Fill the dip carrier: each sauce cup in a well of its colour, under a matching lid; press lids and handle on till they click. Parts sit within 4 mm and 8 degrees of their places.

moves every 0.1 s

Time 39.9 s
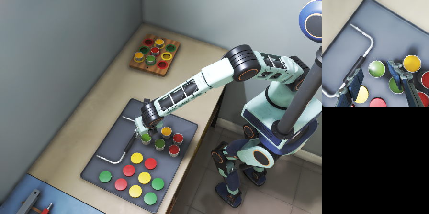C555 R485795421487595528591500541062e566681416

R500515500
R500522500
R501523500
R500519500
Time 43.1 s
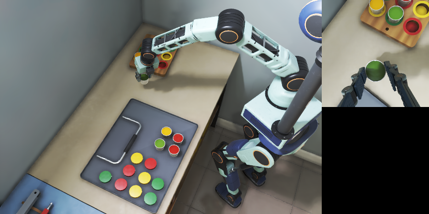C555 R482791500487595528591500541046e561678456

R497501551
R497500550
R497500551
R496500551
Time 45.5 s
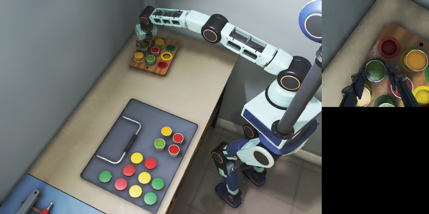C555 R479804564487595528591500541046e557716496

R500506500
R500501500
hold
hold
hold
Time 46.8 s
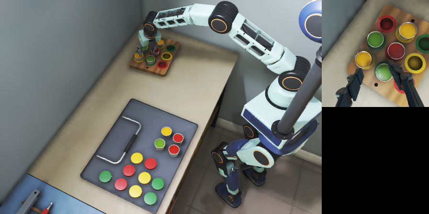C555 R484794540486595529592501540062e560688480

R514500449501501499500
R513500448501502499500
R512501449
R513501450500501500500
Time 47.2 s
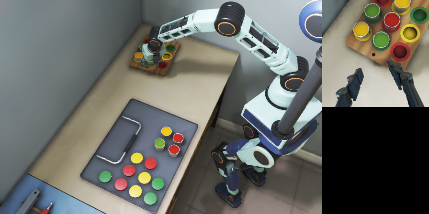C555 R489794517487594530592500539062e562678464

R513500450501501500500
R513500448501502500500
R513500448
R513500450
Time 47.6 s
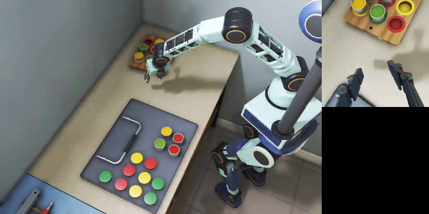C555 R494794498487594532593501537062e565671449

R513500449501501500500
R513501448501502500500e510493469
R512500447
R512500450501502500500
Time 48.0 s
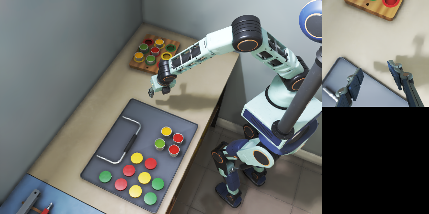C555 R500794472487593533594501535062e570668435

R513501450
R513501448
R513500449501501500500
R513500449501502500500
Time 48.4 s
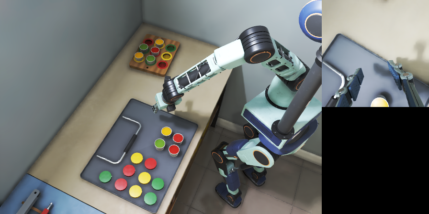C555 R506795450487593535594501533062e576667421

R513500449
R513501449500501500500
R513501449
R513501448
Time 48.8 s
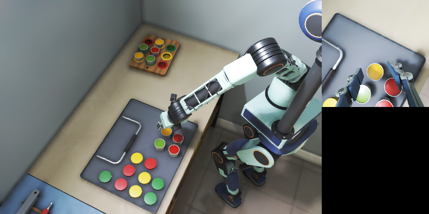C555 R511795427488592536595501531062e581669410

R513500451
R512500455500501500500
R509500465
R506501477
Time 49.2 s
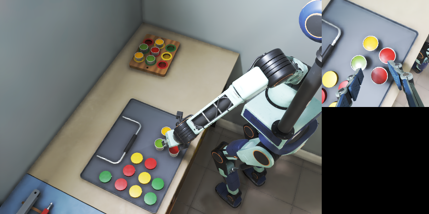C555 R516795408488592536595500531062e586671401

R502501490
hold
R500500499
hold
hold
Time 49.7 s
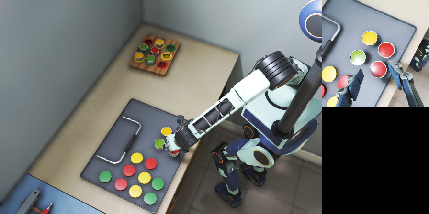C555 R516795405488592536595500531062e586672400

hold
R501507501
R502515502
R501521501
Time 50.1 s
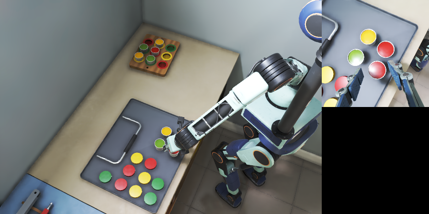C555 R517798405488592536595500531062e585673399

R501523501
R501520500
R500514500
R500507500
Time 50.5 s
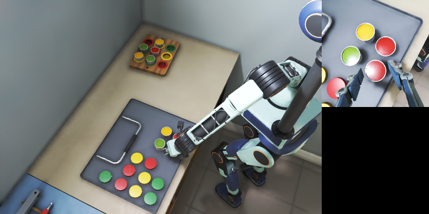C555 R517807405488592536595500531062e582678397

hold
hold
R500499500500500500482
hold
hold
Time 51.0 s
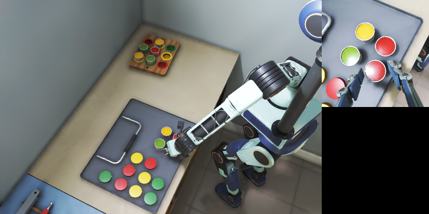C555 R517807405488592536595500531055e582678397

hold
hold
hold
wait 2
R500489500
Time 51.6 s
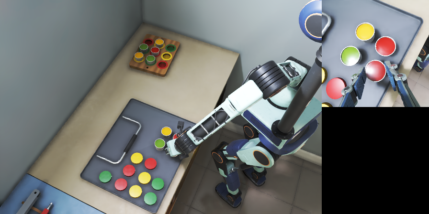C555 R517807405488592536595500531046e582678397

R499476502
R497466512
R495464524
R492474538
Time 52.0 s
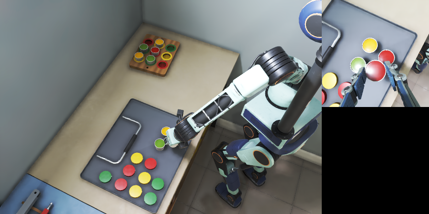C555 R516792412488593536595501531046e586670403

R490488549500499499500
R489497554
R489500554501499500500
R489501553
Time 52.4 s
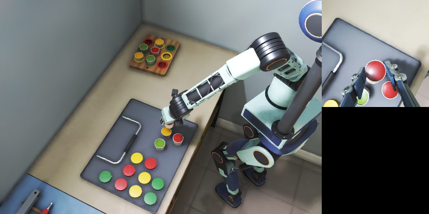C555 R511791436488592536595500532046e583665413

R489500553
R489500554500499500500
R489500553
R489500554500499500500
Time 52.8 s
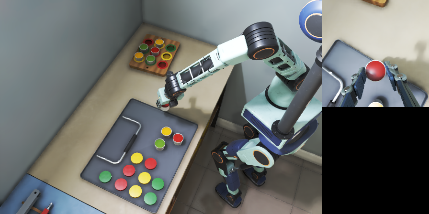C555 R507791460487593536594500533046e577665424

R489500553500498500500
R489500553
R490500552501499500500
R490500552
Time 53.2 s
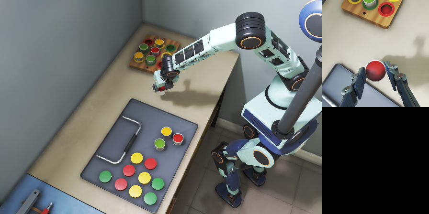C555 R503791483487593536594500535046e572666437

R489500553500499501500
R489501554
R490500553500498500500
R490500552
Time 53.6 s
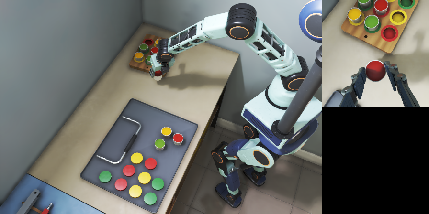C555 R498792506486593535593500537046e568669451

R490500554
R489501553500499501500
R489500554501498501500
R490500552
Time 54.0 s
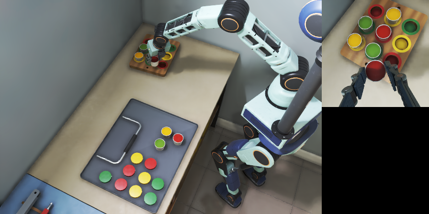C555 R494792531486592535592500539046e565675467

R490500552500499500500
R489501552
R489501553500499501500
R489500554
